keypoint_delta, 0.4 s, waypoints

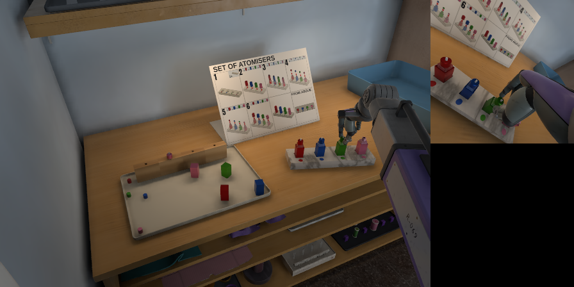R 393 574 825, 0 100 1, -3 -1 100, 8, tips 16 29 122, 16 67 122, 6 38 89, -9 32 81, -18 33 72. Base. Camera 1466, -3 57 82, 100 5 0

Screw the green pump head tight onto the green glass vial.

R500498500502500495499500504t499499500i500499500m500499498r500499497l500499499
